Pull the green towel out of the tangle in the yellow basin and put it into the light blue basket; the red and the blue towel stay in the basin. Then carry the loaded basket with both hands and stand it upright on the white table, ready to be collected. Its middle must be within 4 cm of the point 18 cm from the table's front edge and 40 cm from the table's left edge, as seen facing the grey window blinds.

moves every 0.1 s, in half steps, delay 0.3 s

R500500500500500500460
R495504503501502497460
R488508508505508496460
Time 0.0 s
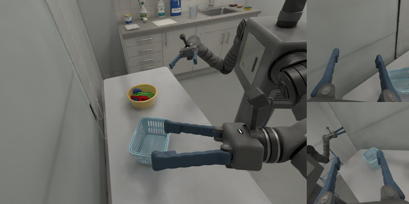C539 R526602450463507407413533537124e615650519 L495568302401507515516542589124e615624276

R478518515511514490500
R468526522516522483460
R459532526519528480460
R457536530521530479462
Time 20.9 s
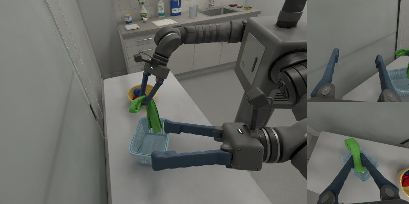C539 R477606377456583464437500577007e523574479 L495568302401507515516542589124e615624276

hold
hold
hold
hold
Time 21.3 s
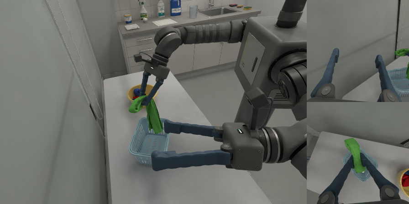C539 R477606377456583464437500577007e523574479 L495568302401507515516542589124e615624276

hold
hold
hold
hold
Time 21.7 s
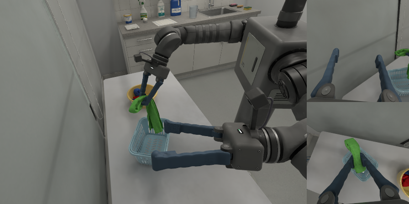C539 R477606377456583464437500577007e523574479 L495568302401507515516542589124e615624276

hold
hold
hold
hold
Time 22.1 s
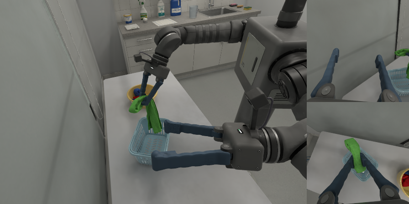C539 R477606377456583464437500577007e523574479 L495568302401507515516542589124e615624276

hold
hold
hold
hold
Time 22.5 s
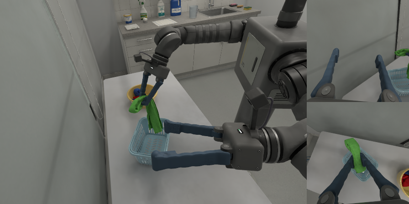C539 R477606377456583464437500577007e523574479 L495568302401507515516542589124e615624276

hold
hold
hold
hold
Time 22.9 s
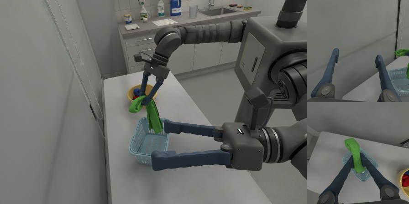C539 R477606377456583464437500577007e523574479 L495568302401507515516542589124e615624276

hold
hold
R500518500
R500540500
